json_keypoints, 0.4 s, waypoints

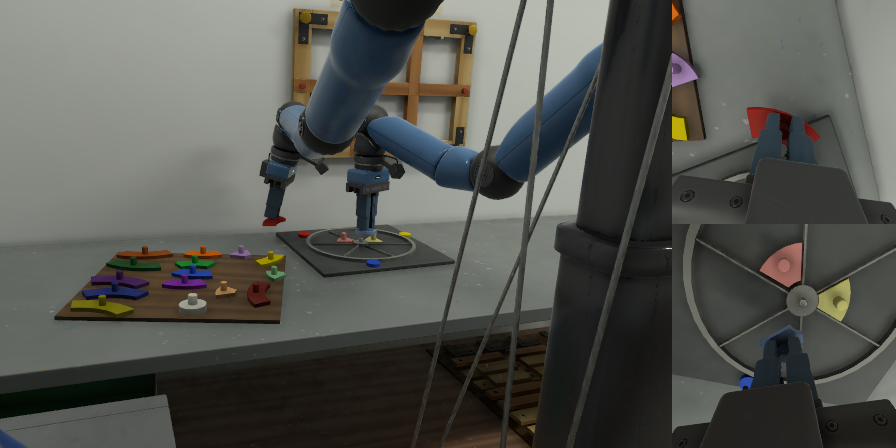R 594 3 76, 0 0 -100, 47 -88 0, 10. L 725 183 78, 11 18 -98, 87 -50 0, 10. Base. Camera -569 533 409, 90 -35 -26, -36 -93 4
{"right": {"points": [594.4, 2.5, 196.5, 587.1, 16.2, 76.6, 601.3, -10.5, 76.4]}, "left": {"points": [712.5, 161.4, 195.5, 738.3, 175.3, 78.2, 712.1, 190.4, 78.1]}, "base": [0.0, 0.0, 0.000]}

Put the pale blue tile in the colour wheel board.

{"right": {"points": [593.5, 3.7, 184.1, 588.6, 12.8, 64.2, 598.0, -4.8, 64.1]}, "left": {"points": [712.2, 162.3, 195.7, 733.7, 178.5, 78.4, 716.1, 188.6, 78.3]}, "base": [-0.1, 0.3, 0.001]}
